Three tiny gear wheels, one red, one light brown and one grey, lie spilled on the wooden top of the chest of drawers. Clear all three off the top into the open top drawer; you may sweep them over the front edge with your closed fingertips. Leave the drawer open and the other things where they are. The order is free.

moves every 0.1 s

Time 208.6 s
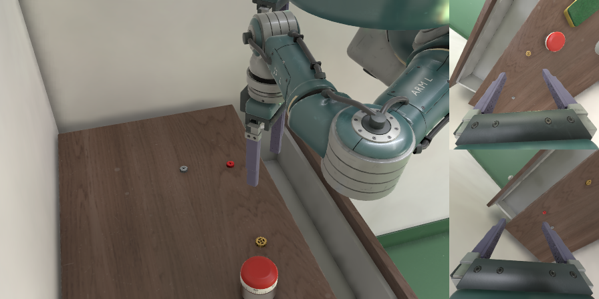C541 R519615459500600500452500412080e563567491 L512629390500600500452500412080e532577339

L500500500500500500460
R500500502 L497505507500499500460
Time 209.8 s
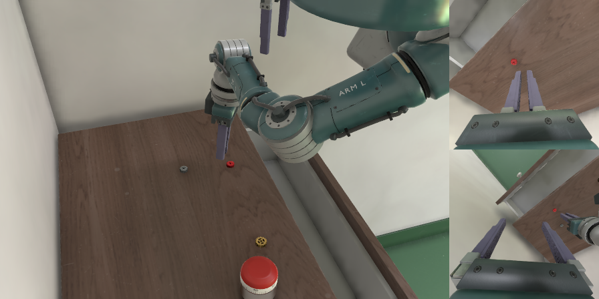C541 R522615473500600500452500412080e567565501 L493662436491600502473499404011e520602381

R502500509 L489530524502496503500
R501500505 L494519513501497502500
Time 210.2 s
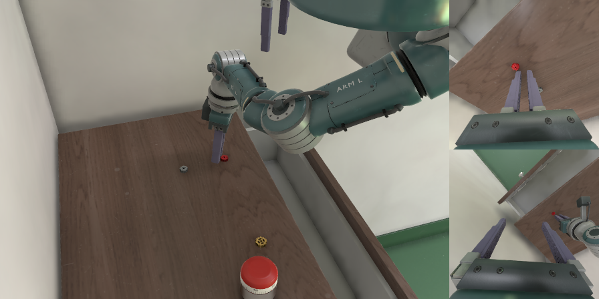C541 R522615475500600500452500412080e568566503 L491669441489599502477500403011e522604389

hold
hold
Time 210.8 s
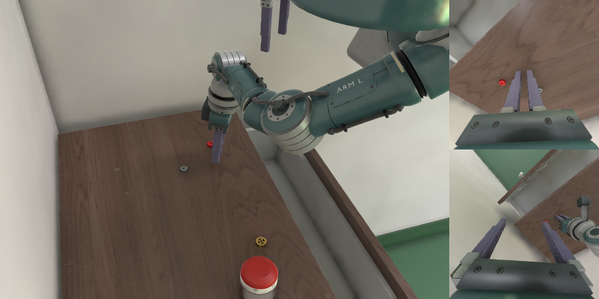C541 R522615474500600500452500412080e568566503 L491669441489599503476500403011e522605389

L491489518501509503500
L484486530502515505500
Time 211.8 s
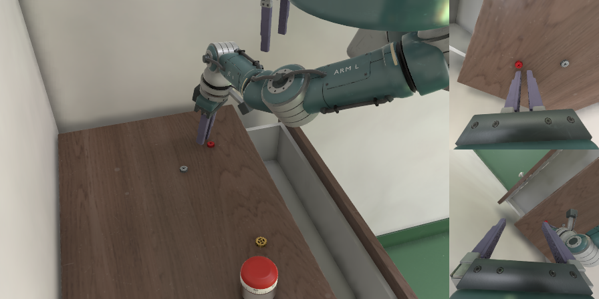C541 R522615474500600500452500412080e568565503 L483668457480597512450500413011e522601402

L493500518507508511500
hold
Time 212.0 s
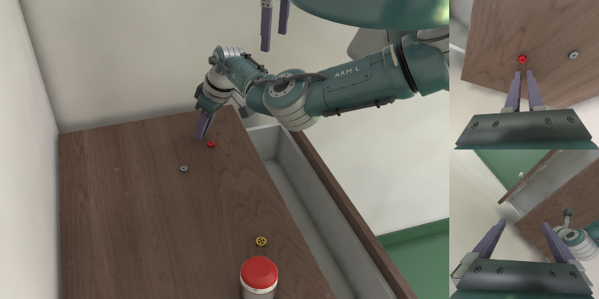C541 R522615474500600500452500412080e568566503 L481668461472594519444500417011e523603401

hold
hold
hold
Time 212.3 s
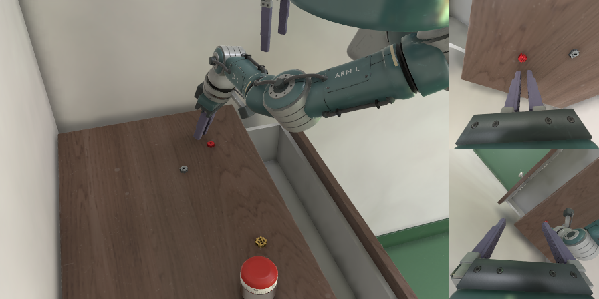C541 R522615474500600500452500412080e568566503 L481668461471594520444500417011e523603401

L500502500
L500504500
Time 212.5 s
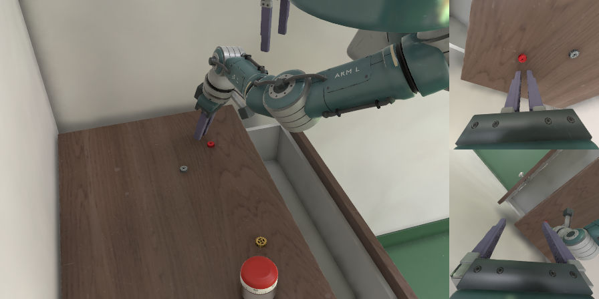C541 R522615474500600500452500412080e568566503 L481669461471594520444500417011e523603401

L500505500
L500504500
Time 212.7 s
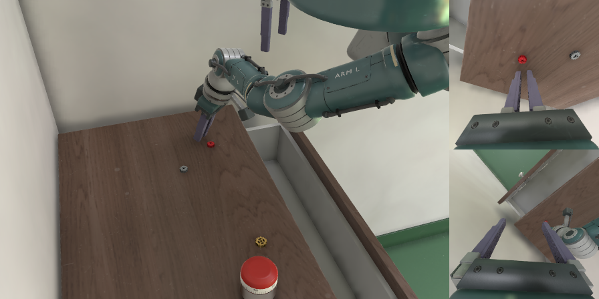C541 R522615474500600500452500412080e568566503 L481670461471594520444500417011e523603401

L500503501
L500503501
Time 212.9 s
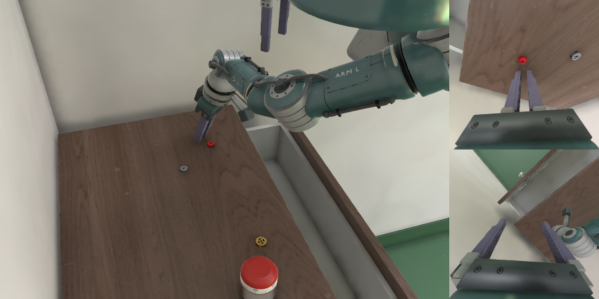C541 R522615474500600500452500412080e568566503 L481670461471594520444500417011e524603401

L500503500
L500503500
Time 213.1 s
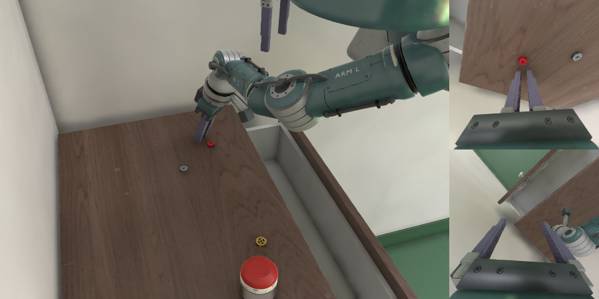C541 R522615474500600500452500412080e568566503 L481671461471594520444500417011e524603402

L500503500
L500503500
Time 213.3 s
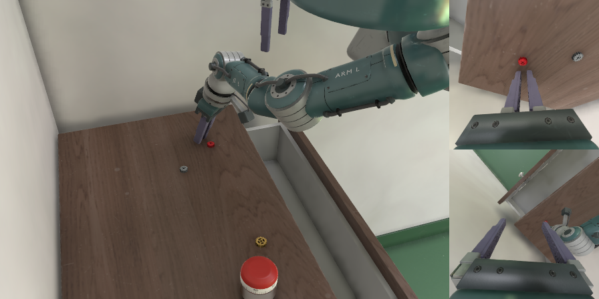C541 R522615474500600500452500412080e568566503 L481671461472594520444500417011e524604402

L500503500
L500503500
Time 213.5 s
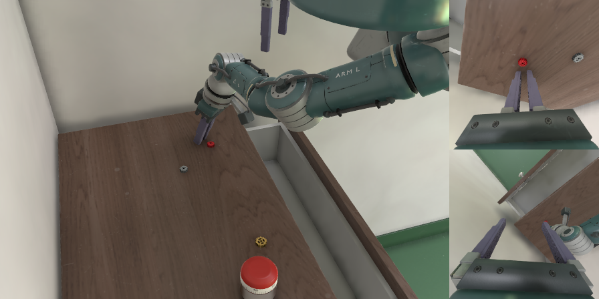C541 R522615474500600500452500412080e568566503 L481672461471594520444500417011e524604402

L500503500
L500500500
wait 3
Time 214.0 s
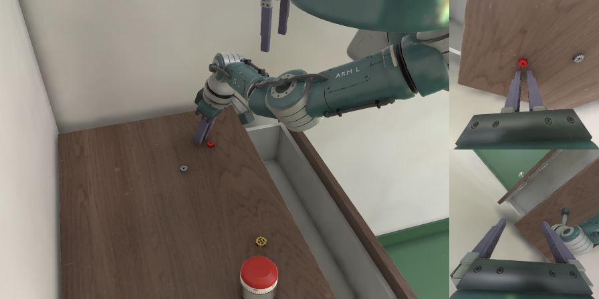C541 R522615474500600500452500412080e568566503 L481672461471594519444500417011e524604402

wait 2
L502500499499499500500
L504499497
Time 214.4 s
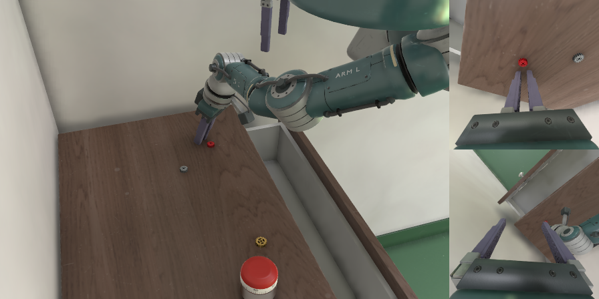C541 R522615474500600500452500412080e568566503 L481672461471594519444500417011e524604402

L508499495499500499500
L512500492498500497500
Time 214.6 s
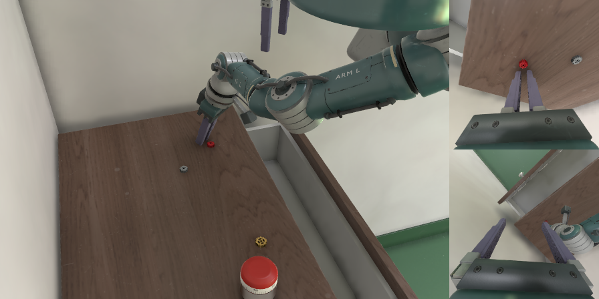C541 R522615474500600500452500412080e568566503 L482672460472594518445500416011e524604401

L518500489496500493500
L522500485494500490500
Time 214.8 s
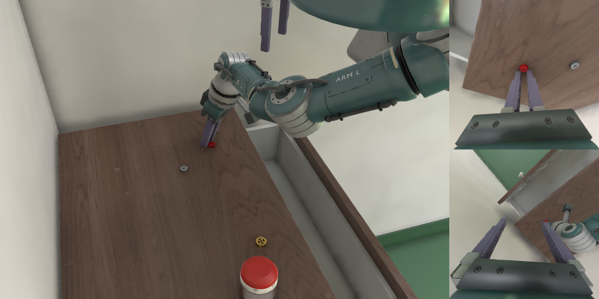C541 R522615474500600500452500412080e568566503 L485672459474595517445500417011e524605399

L525500483493500489500
L526500483493500490500
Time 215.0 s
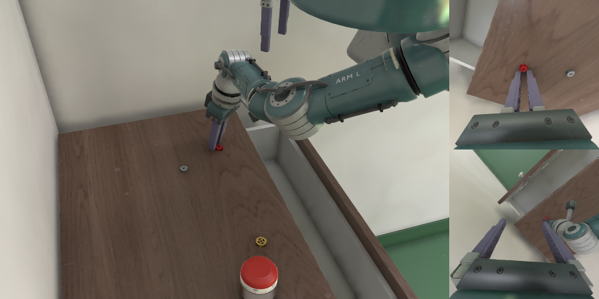C541 R522615474500600500452500412080e568566503 L491672455483598511445500417011e524605398

L530500481495500493500
L534501478498500497500
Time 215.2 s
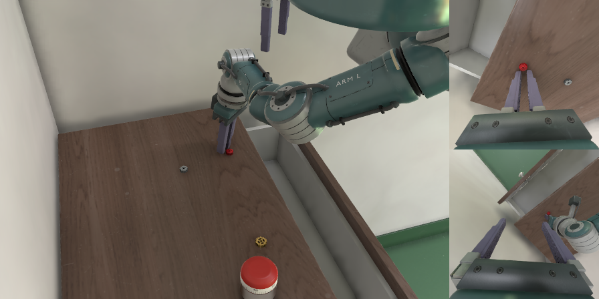C541 R522615475500600500452500412080e568566503 L496672451488599508445500417011e524606395

L536502475
L537501476
